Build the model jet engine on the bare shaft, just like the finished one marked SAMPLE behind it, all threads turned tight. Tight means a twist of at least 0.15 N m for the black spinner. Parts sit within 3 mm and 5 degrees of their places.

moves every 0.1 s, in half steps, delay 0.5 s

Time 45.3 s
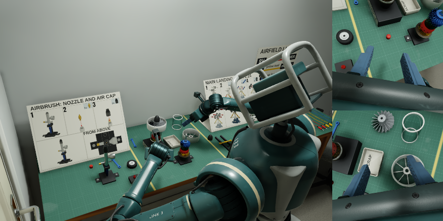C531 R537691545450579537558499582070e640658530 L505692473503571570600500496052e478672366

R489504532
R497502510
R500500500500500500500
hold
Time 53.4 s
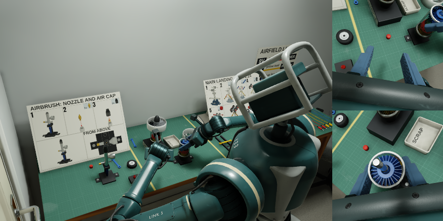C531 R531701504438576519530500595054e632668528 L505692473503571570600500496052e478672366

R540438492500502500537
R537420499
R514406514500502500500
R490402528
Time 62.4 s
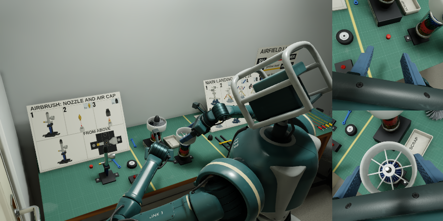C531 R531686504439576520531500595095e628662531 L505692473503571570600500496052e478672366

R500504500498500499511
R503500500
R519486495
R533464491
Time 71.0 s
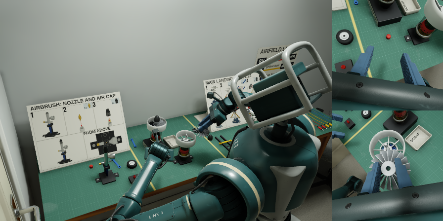C531 R548672503438578503505500600027e648649530 L505692473503571570600500496052e478672366

R458512502
R477514502
hold
hold
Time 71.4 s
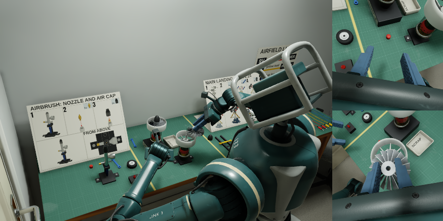C531 R540672503438579502504500600027e641652532 L505692473503571570600500496052e478672366

hold
R500500500
R497504500
R497506500
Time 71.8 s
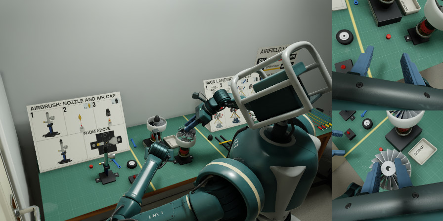C531 R532675503438579503505500600027e631656532 L505692473503571570600500496052e478672366

R500508500
R500508500
R500508500
R500508500
R500510500
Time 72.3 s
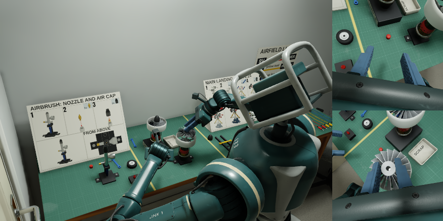C531 R532675503438579503505500600027e631656532 L505692473503571570600500496052e478672366

R500510500
R500508500
R500506500
R500506500
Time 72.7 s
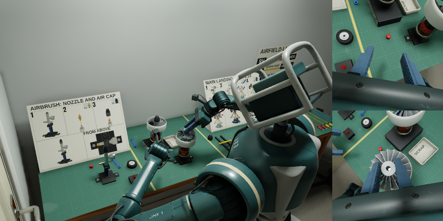C531 R532677503438578503505500600027e631657532 L505692473503571570600500496052e478672366

R500508500
R500500500
hold
hold
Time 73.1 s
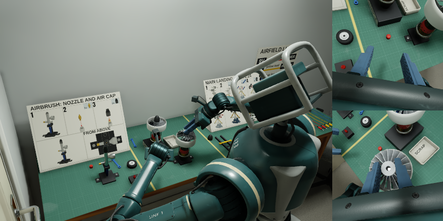C531 R532679503438578503504500600027e632657532 L505692473503571570600500496052e478672366

hold
hold
hold
hold
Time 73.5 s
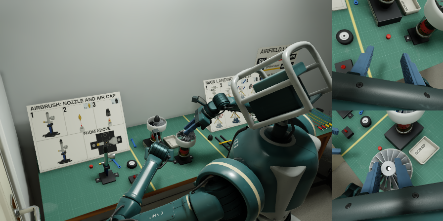C531 R532679503438578503504500600027e632658532 L505692473503571570600500496052e478672366

R500500500
R500502500
R502504501
R500506500
R500508500
R500508500
R500510500
R500512500
R500512500
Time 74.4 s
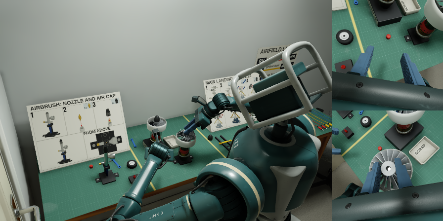C531 R532679503438578503504500600027e632658532 L505692473503571570600500496052e478672366

R500512500
R500512500
R500510500
R500508500
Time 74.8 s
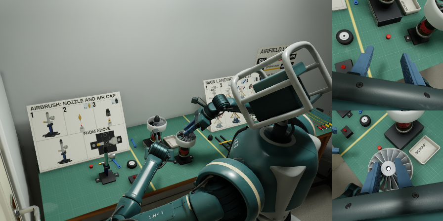C531 R532681503438578503504500600027e632658531 L505692473503571570600500496052e478672366

R500508500
R500508500
R500506500
R500508500
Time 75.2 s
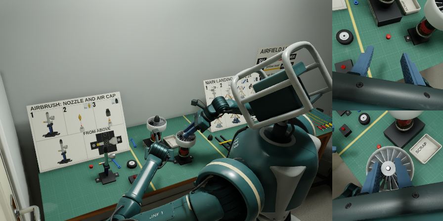C531 R532683503438578503504500600027e633659531 L505692473503571570600500496052e478672366

R500500500
hold
hold
hold
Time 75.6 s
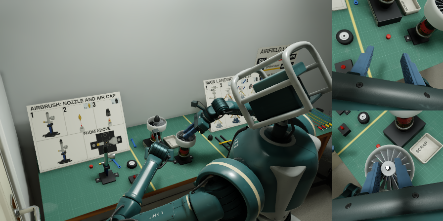C531 R532685503438578503504500600027e633660531 L505692473503571570600500496052e478672366

hold
hold
R500500500498500499517
hold
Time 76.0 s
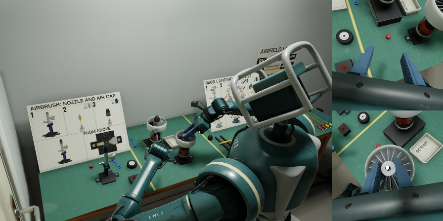C531 R532685503438578503504500600027e633660531 L505692473503571570600500496052e478672366

hold
R500500500
R511490499
R532474498
R556468510501500496500
R577480532501500486500
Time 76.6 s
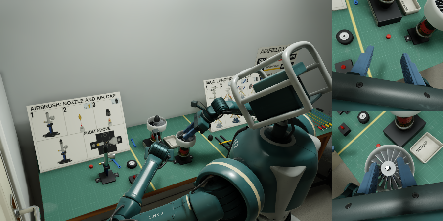C531 R532685503438579502505501600040e633660531 L505692473503571570600500496052e478672366

R580506557499500476500
R569536574498500468500
R558556584498500465500
R556560587498500465500
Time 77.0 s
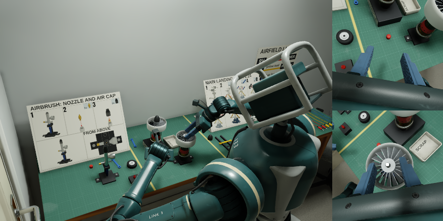C531 R535682503438579502505501600044e636658531 L505692473503571570600500496052e478672366

R557560588498500465500
R559558586499500463500
R557558585499500463500
R556558587501500464500
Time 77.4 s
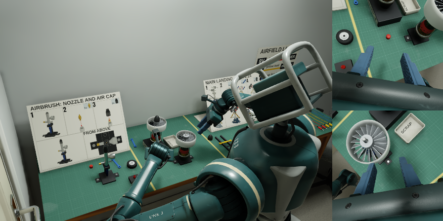C531 R550683514451587502505500600044e649651530 L505692473503571570600500496052e478672366

R549550576500500469500
R539538560500500474500
R525524539500500484500
R512512517501500493500
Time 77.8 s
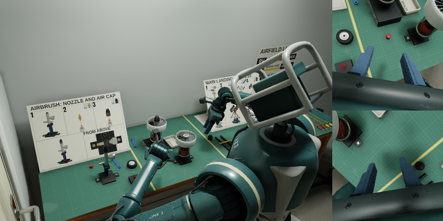C531 R562696532475597500504501600044e651651529 L505692473503571570600500496052e478672366

hold
hold
hold
R496520502502502501500
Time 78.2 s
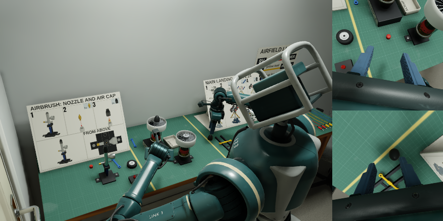C531 R573707549499600499504501600044e647653530 L505692473503571570600500496052e478672366

R493540502
R494548501
R497542500
R499538502
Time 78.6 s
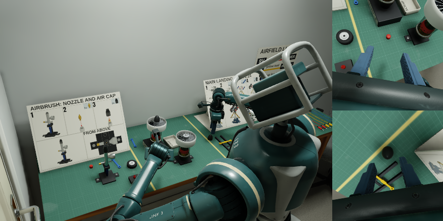C531 R574708550501600500504500600044e647653530 L505692473503571570600500496052e478672366

R499534502
R500522500
hold
hold
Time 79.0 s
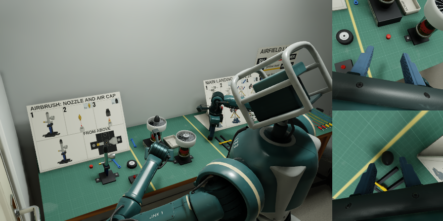C531 R573714550500600500505500600044e646655529 L505692473503571570600500496052e478672366

hold
R500500500502500501493
hold
R500500500500500500493
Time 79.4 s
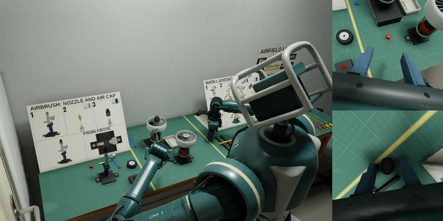C531 R573721550500600500505500600044e645658529 L505692473503571570600500496052e478672366

R500500500500500500493
R500500500500500500493
R500500500500500500493
R500500500500500500493
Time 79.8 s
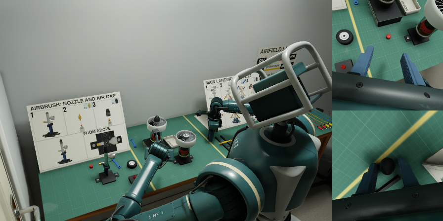C531 R573721550500600501505499600037e645658529 L505692473503571570600500496052e478672366

hold
R500496500
R500474500
R498448499
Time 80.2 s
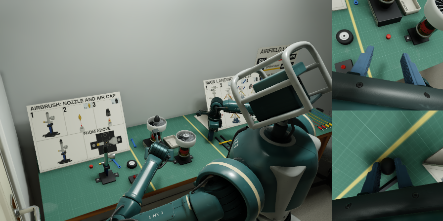C531 R573721550500600501505499600027e646658529 L505692473503571570600500496052e478672366

R493430487
R483426471498502499500e491478508
R467426452498504499500
R455428435500504500500
R450428426500504500500
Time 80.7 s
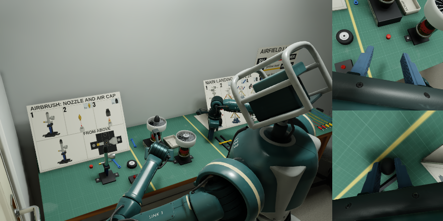C531 R573718550500600501505499600026e646657529 L505692473503571570600500496052e478672366

R450428426498506499500
R448428427497506500500e437478514
R448428427499506502500e437458514
R448430424500504500500e436440512
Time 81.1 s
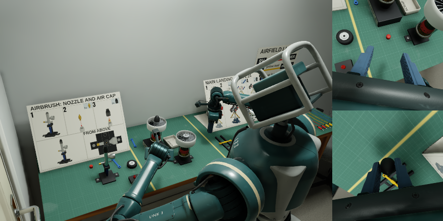C531 R568702543500600501507499600026e644653531 L505692473503571570600500496052e478672366

R446434420500504500500e430432507
R443448418497506500500e425432501
R443466418497506500500e428446493
R453496434499506502500e438474491
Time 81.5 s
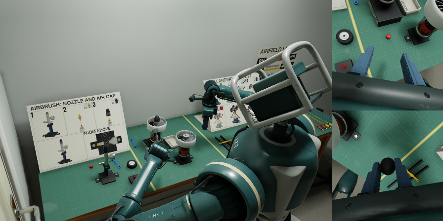C531 R557687527500600500511500599026e632651533 L505692473503571570600500496052e478672366

R468520454
R485522477
R495510493500500500500
hold
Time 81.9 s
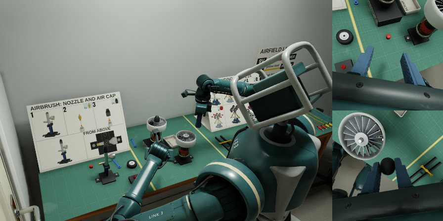C531 R544674508500600500515500599026e613635534 L505692473503571570600500496052e478672366

hold
hold
hold
hold
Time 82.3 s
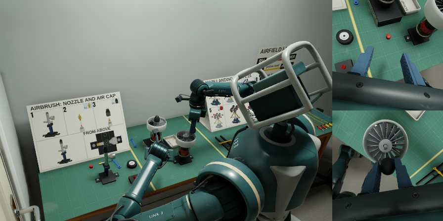C531 R540677502499600500517500599026e608635534 L505692473503571570600500496052e478672366

hold
R502500501
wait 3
R497500500
R493502502
R490504502
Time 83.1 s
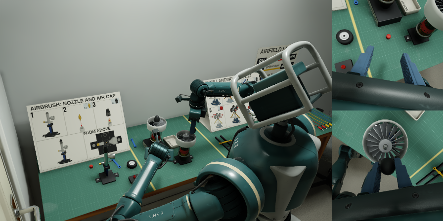C531 R540677502499600500517500599026e608635533 L505692473503571570600500496052e478672366

R489506501
R487504503
R489504504
R490504502
R490504502
R489504501
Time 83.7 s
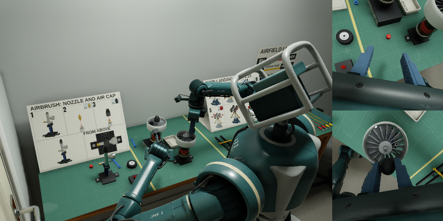C531 R539677503500600500517500599026e606635533 L505692473503571570600500496052e478672366

R489504501
R490504502
R490506502
R493508502
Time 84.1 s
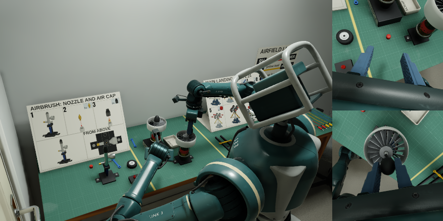C531 R537678503500600500517500599026e605636533 L505692473503571570600500496052e478672366

R497510500
R498510499
R500512500
R500512500
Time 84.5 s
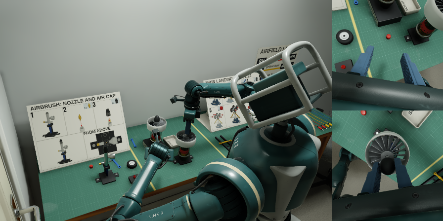C531 R535679504500600500517500599026e604636532 L505692473503571570600500496052e478672366

R500512500
R500512500
R500500500
hold
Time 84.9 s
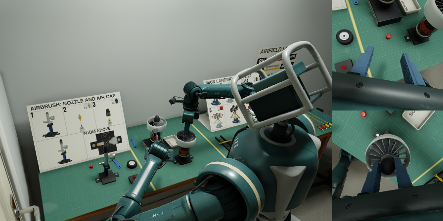C531 R534681504499600501517500599026e603637532 L505692473503571570600500496052e478672366

hold
hold
hold
hold
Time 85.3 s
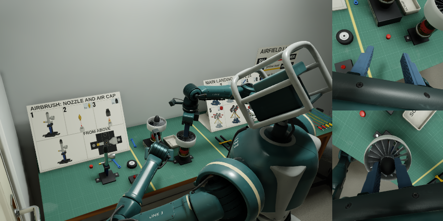C531 R534683504499600501517499599026e603638532 L505692473503571570600500496052e478672366

R500500500500508500490
R500500500497542500500
R500502500497578500500
R500502500497598500500
R500502500497600500500
R498502499497600500500
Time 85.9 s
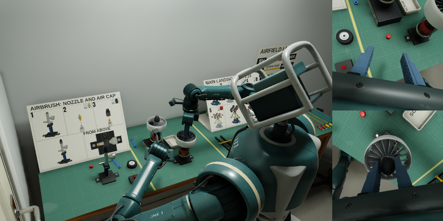C531 R534683504499600501517499598026e603638532 L505692473503571570600500496052e478672366

R498502499500602500500
R498502499500602500500
R498502499499602502500
R498502499499602502500
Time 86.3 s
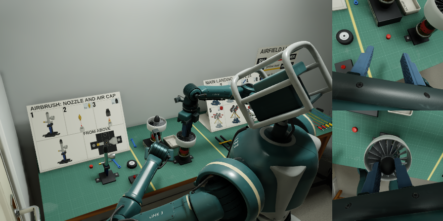C531 R534683504500600500567500574026e603638532 L505692473503571570600500496052e478672366

R498502499497600500500
R497502497499600502500
R496502499499596502500
R496502499499560502500e500496500
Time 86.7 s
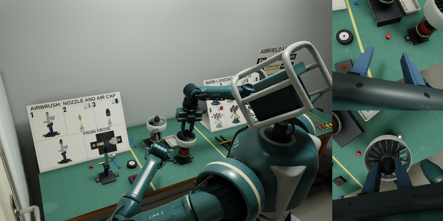C531 R534683504500600501600500500026e603639532 L505692473503571570600500496052e478672366

R496502499499524502500
hold
hold
R500500500500500500500
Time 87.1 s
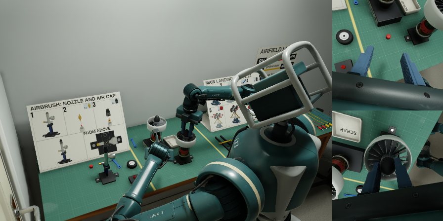C531 R534683504500600500576500435026e603639532 L505692473503571570600500496052e478672366

hold
hold
hold
R497500500500500500511
hold
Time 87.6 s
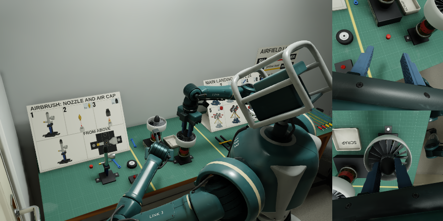C531 R534683504500600500568500427026e603638532 L505692473503571570600500496052e479671365

hold
hold
R500500500500496500500
R500500500500462500500
R498502499502420501500
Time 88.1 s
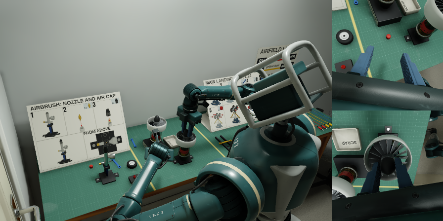C531 R534683504500600500568500426032e603638532 L505692473503571570600500496052e479671365

R498502499502394501500
R500500500500388500500
R500500500500388500500
R500500500500388500500
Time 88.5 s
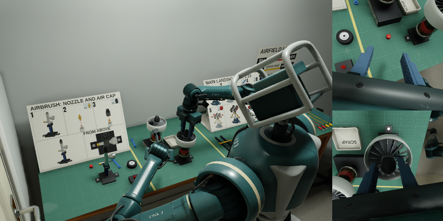C531 R534683504500600500575500434037e603638532 L505692473503571570600500496052e479671365

R500500500503388500500
R500500500503388500500
R500500500502390501500
R500500500500390500500
